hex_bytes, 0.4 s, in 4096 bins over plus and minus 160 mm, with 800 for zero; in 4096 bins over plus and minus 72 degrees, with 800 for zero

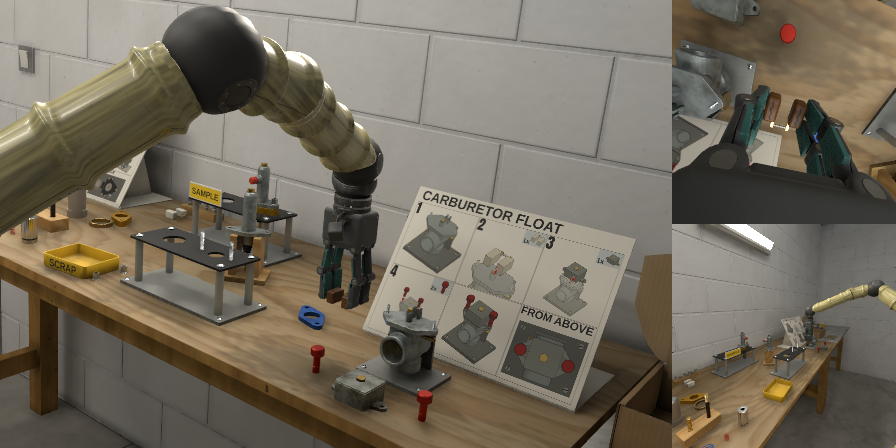R 59 478 1287, 1 100 0, -79 0 61, 47. Base. Camera 595, 3 27 96, 100 -9 0

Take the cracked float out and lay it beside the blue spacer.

82A9F0B0280080080099D800800800
